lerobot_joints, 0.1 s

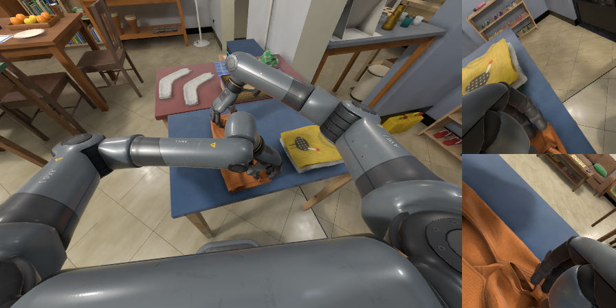R joints 68 35 -55 75 99 -82 -61, 608 -37 42, 4 -11 -99, -31 94 -11, 29, tips 17 24 124, 26 70 125, 6 70 125, -15 71 121. L joints 64 31 -73 123 63 -64 23, 351 -142 30, -10 10 -99, -14 98 11, 31, tips 17 -23 124, 26 -71 125, 6 -71 125, -15 -71 121. Torso joints 535. Camera 122 -8 499, 57 -6 -82, -10 -99 0
{"right_j1.pos": 67.7, "right_j2.pos": 34.8, "right_j3.pos": -54.5, "right_j4.pos": 74.6, "right_j5.pos": 99.0, "right_j6.pos": -81.6, "right_j7.pos": -61.0, "right_grip.pos": 30, "right_thumb_x.pos": 16.6, "right_thumb_y.pos": 24.1, "right_thumb_z.pos": 123.8, "right_index_x.pos": 25.6, "right_index_y.pos": 69.5, "right_index_z.pos": 124.9, "right_middle_x.pos": 5.6, "right_middle_y.pos": 69.5, "right_middle_z.pos": 124.6, "right_ring_x.pos": -14.7, "right_ring_y.pos": 70.5, "right_ring_z.pos": 120.9, "left_j1.pos": 63.9, "left_j2.pos": 31.2, "left_j3.pos": -73.0, "left_j4.pos": 123.0, "left_j5.pos": 62.9, "left_j6.pos": -64.5, "left_j7.pos": 22.6, "left_grip.pos": 32, "left_thumb_x.pos": 16.9, "left_thumb_y.pos": -23.1, "left_thumb_z.pos": 123.7, "left_index_x.pos": 25.7, "left_index_y.pos": -70.6, "left_index_z.pos": 124.7, "left_middle_x.pos": 5.6, "left_middle_y.pos": -70.7, "left_middle_z.pos": 124.5, "left_ring_x.pos": -14.7, "left_ring_y.pos": -71.1, "left_ring_z.pos": 121.2, "t1.pos": 535.1}

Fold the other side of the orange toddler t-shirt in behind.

{"right_j1.pos": 66.4, "right_j2.pos": 35.0, "right_j3.pos": -53.7, "right_j4.pos": 74.2, "right_j5.pos": 99.6, "right_j6.pos": -80.1, "right_j7.pos": -60.9, "right_grip.pos": 30, "right_thumb_x.pos": 16.5, "right_thumb_y.pos": 24.2, "right_thumb_z.pos": 123.8, "right_index_x.pos": 25.1, "right_index_y.pos": 69.9, "right_index_z.pos": 124.8, "right_middle_x.pos": 5.6, "right_middle_y.pos": 69.4, "right_middle_z.pos": 124.7, "right_ring_x.pos": -15.2, "right_ring_y.pos": 70.5, "right_ring_z.pos": 120.9, "left_j1.pos": 64.6, "left_j2.pos": 30.6, "left_j3.pos": -73.1, "left_j4.pos": 122.5, "left_j5.pos": 63.9, "left_j6.pos": -65.5, "left_j7.pos": 22.8, "left_grip.pos": 32, "left_thumb_x.pos": 17.1, "left_thumb_y.pos": -22.4, "left_thumb_z.pos": 123.8, "left_index_x.pos": 26.1, "left_index_y.pos": -70.6, "left_index_z.pos": 124.7, "left_middle_x.pos": 5.6, "left_middle_y.pos": -70.7, "left_middle_z.pos": 124.5, "left_ring_x.pos": -15.2, "left_ring_y.pos": -71.1, "left_ring_z.pos": 121.2, "t1.pos": 535.1}
